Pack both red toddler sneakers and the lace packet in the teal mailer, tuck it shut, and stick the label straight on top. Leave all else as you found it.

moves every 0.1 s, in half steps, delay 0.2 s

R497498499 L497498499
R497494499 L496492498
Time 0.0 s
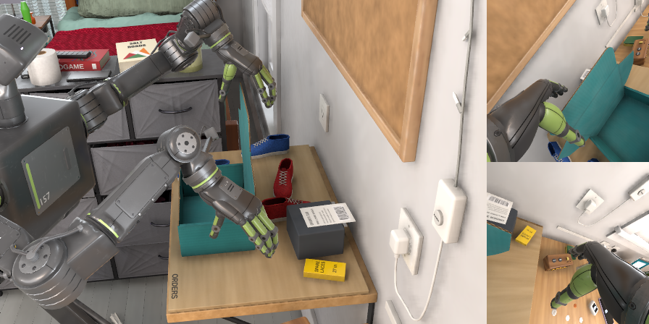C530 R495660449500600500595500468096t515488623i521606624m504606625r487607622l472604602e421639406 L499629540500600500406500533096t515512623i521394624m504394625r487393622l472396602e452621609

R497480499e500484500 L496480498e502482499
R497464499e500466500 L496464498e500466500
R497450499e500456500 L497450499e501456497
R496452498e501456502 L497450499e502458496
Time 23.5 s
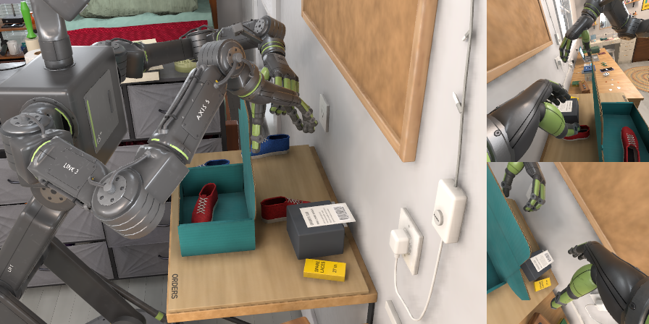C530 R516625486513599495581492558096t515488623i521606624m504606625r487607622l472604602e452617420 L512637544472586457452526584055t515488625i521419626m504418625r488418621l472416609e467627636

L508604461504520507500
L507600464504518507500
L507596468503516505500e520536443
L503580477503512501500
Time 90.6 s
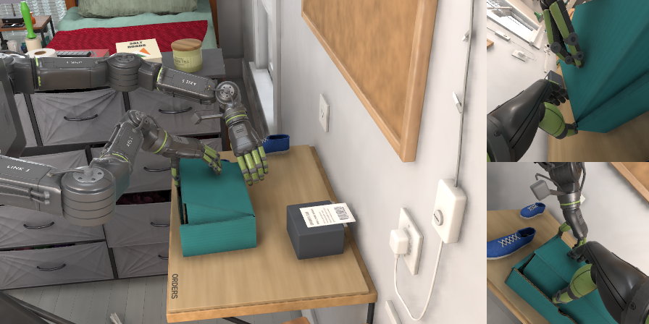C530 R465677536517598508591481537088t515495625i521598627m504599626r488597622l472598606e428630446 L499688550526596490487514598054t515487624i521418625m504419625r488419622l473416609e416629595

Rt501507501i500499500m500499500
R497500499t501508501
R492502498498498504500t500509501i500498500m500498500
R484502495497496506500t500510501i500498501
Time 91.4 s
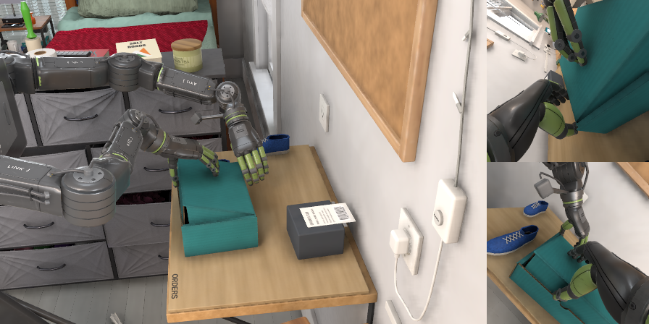C530 R463677535513599506591485539083t516502626i520601626m504601625r488597622l472598606e428630445 L499688550526596490487514598054t515487624i521418625m504419625r488419622l473416609e416629595

R496510500489500529500t500503500i500496501m500495500r500498500l500499501
R497512502490498526500t499499499i500498500m500496500 L496494500
R497512499493500520500t499484498i501505498m500501500r500502500l500501500 L496476505
R497504499495500512500i501506497m500502500 L493456513
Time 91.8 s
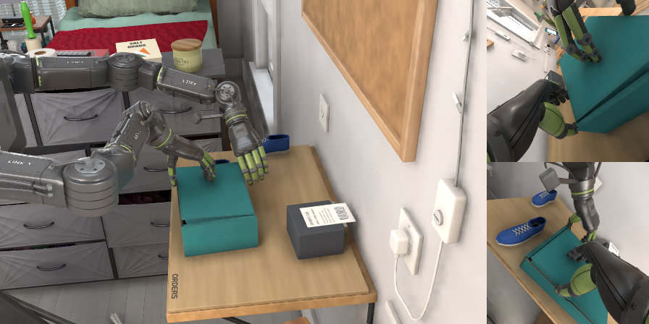C530 R460679535496600498592505540069t516511626i520595627m504597625r488597622l472598606e429627449 L499688550526596490487514598054t515487624i521418625m504419625r488419622l473416609e416629595

R496492498495500507500i501504498m501503501 L481446531
R499486498 L478456538
R500488500i500499501 L486478524
Ri500499501m500499500
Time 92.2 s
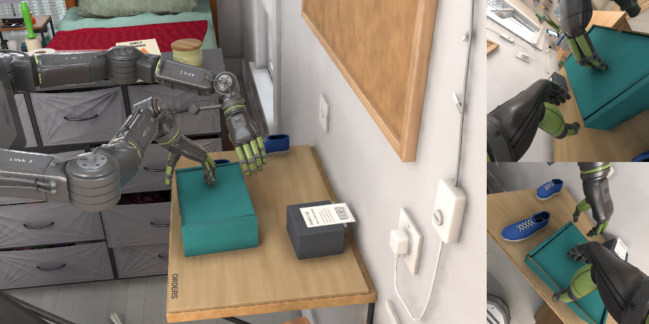C530 R459680535486599494590516540087t515497625i521600625m504599625r488599622l472598606e429626452 L498681553526596490487514598054t515487624i521418625m504419625r488419622l473416609e414624601

hold
R498496497i500499500 L498496497
R494480490502498499500 L493482499
R492458477502496499500 L488462500499500498500
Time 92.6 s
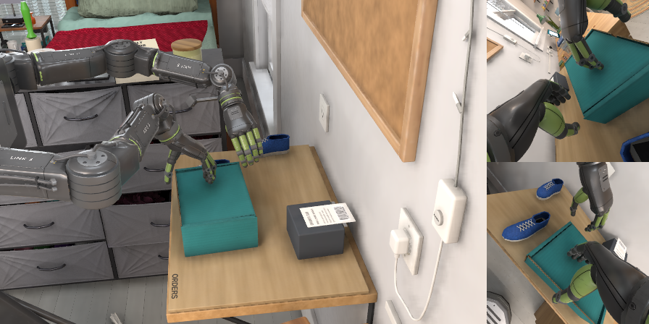C530 R460679535485599493590517540088t515496624i521599625m504599626r488599622l472598606e429626452 L496678557526596490487514598054t515487624i521418625m504419625r488419622l473416609e412622604

R489456456504488495500 L482448501493500492500
R486466434510478490500 L476442502486500487500
R484482424512472489500 L473454506479498484500
R486496423512468489500 L475472505478498481500
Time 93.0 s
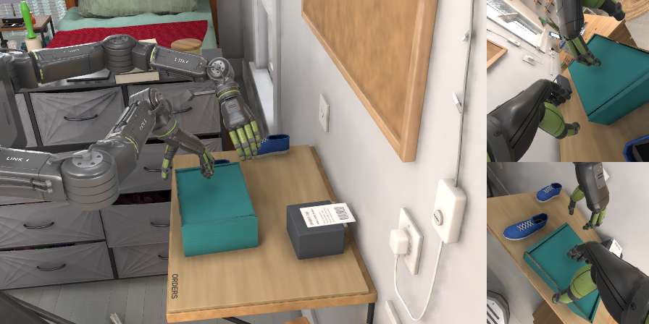C530 R459672530487599494589515544087t515496624i521598625m504599626r488599622l472598606e428623446 L495672557528595488487516598054t515487624i521418625m504419625r488419622l473416609e410619608

R486504427513468490500e454512398 L477486504477500479500
R487502429515470489500 L478488506475500480500
R488502426514470488500 L479490507476498482500
R487504429512470489500 L478490506478498481500
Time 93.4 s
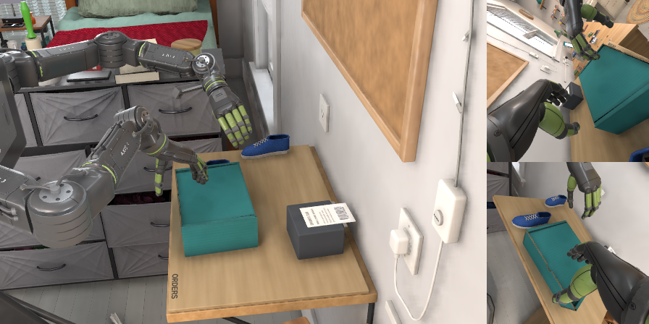C530 R456671515496600502577502563087t515496624i521598625m504599626r488599622l473598606e420625423 L491665557541587474490533594054t515487624i521418625m504419625r488419622l473416609e402622620

R487504429513468490500 L478490506478500481500
R487504429513468490500 L478492506478500481500
R488504426512470489500 L480492505477498479500
R488504426512470489500 L480492505477498479500
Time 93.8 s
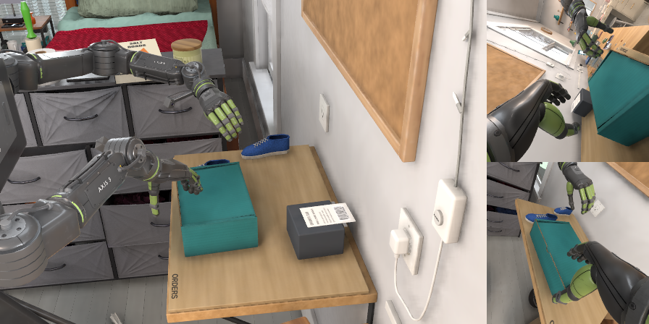C530 R455672502502599510563490577087t515496624i521598625m504599626r488599622l473598606e407628405 L487663558551576461494548587054t515487624i521418625m504419625r488419622l473416609e393631628

R487504429512468489500 L478492506478500481500
R490502430514468488500 L480492505478500481500
R489502432512470489500 L482492505478498482500
R490504437510472490500 L484494504482498485500
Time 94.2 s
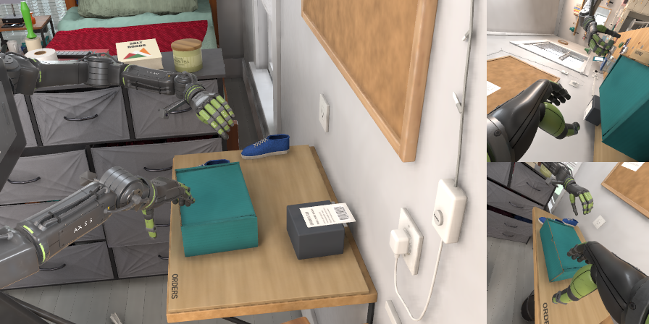C530 R452673484507597523540476589087t515496624i521598625m504599626r488599622l473598606e392629393 L483661559563558448503565576054t515487624i521418625m504419625r488419622l473416609e386642630

R491502452509478492500 L488494502486500487500
R493500467508484493500 L489496501488500491500
R496498484502490496500 L494496501493500495500
L496498500
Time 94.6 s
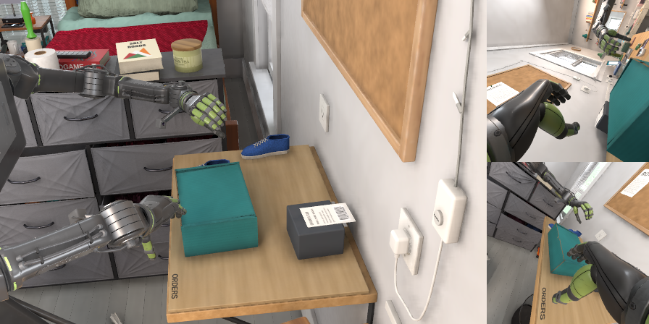C530 R451673472509594532522467592087t515496624i521598625m504599626r488599622l473598606e384630389 L480659559569544443510573568054t515487624i521418625m504419625r488419622l473416609e381651630

hold
hold
hold
hold
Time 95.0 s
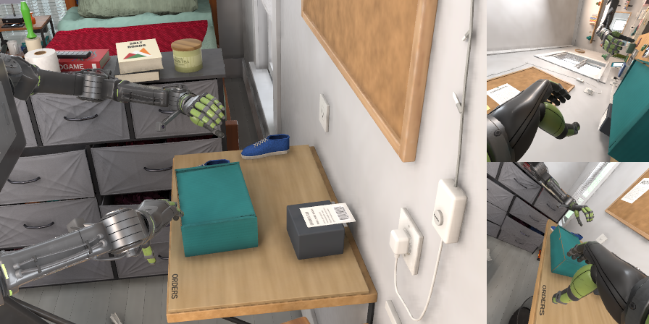C530 R451673469509594534516465592087t515496624i521598625m504599626r488599622l473598606e383630389 L479659559571539441512575565054t515487624i521418625m504419625r488419622l473416609e380652629

hold
R498498504
hold
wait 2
Rt502501500i500502500
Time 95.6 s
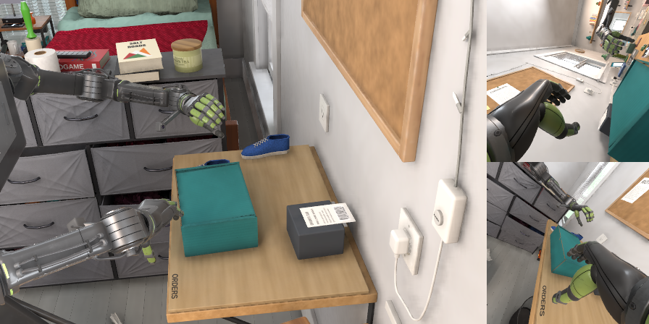C530 R451674470509594534516465592087t515496624i521598625m504599626r488599622l473598606e383630389 L479659559570539441512575565054t515487624i521418625m504419625r488419622l473416609e380652629

Rt526516501i501512496m500507500r500502499
Rt552544491i503526488m500521498r499512497l498505498
Rt554570472i504535479m500539488r497522493l495510494
Rt524581456i504530478m500543479r495538480l490519485
Rt489567459m500526485r496532480l490519484
